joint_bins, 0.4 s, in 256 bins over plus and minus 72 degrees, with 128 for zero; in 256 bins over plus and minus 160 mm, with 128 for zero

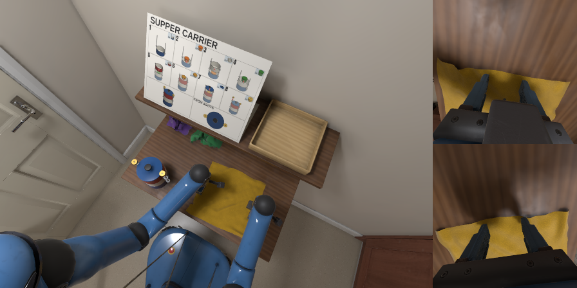R joints -7 6 101 0 -106 -85, 470 -171 32, 1 0 -100, -100 -2 -1, 60. L joints -18 7 99 0 -106 109, 462 93 32, 1 0 -100, 100 3 1, 60. Torso joints 692. Base. Camera 293 -51 1037, 36 17 -92, 47 -88 2

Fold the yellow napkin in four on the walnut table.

128 130 122 128 132 128 163 129 129 122 129 132 127 163 128 128 128 128
